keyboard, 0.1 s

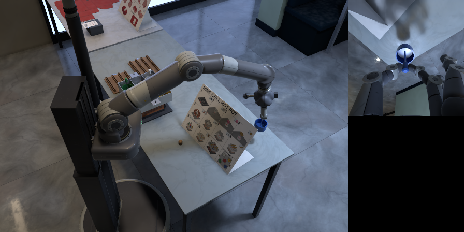R 472 1185 1139, 18 98 1, 16 -4 99, 10, tips 0 -20 176, 30 95 176, 0 14 178, -30 97 176. Base. Camera 2199, 0 73 69, 100 0 0

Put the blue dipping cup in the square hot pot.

> a17 r8 w22 q1 x10 ring 0 -1 0
